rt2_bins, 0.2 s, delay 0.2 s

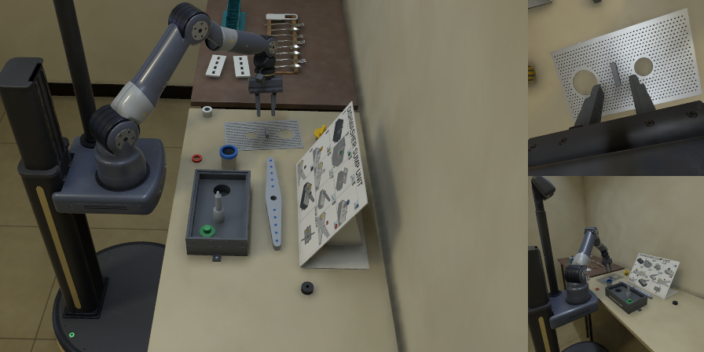R 491 300 84, 5 -36 -93, -99 -12 0, 38. Base. Camera 482 -1328 1332, 0 73 -69, 100 1 2

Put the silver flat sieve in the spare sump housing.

0 130 125 113 128 128 128 167 128 128 128
